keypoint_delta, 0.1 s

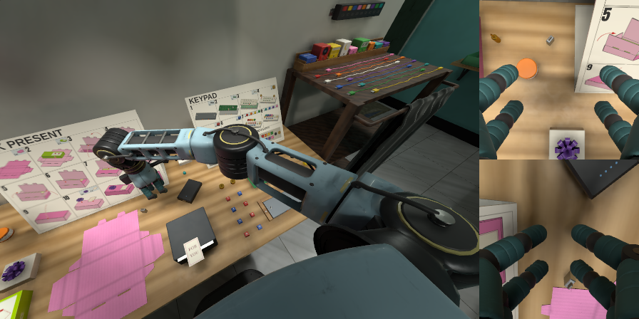R -288 494 293, 7 100 5, 56 0 -83, 20, tips 19 -18 131, 19 18 131, -19 18 131, -19 -18 131. L -689 390 146, -24 85 46, 88 -1 47, 68, tips 19 42 131, 19 -42 131, -19 -42 131, -19 42 131. Base. Head -29 49. Camera 565, 0 75 66, 100 0 0

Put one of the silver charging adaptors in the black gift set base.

R492499489496499504509500529t500500500i500500500m500500500r500500500 L500500500504500502496500498t500501500i500500500m500500500r500500500 B500500500
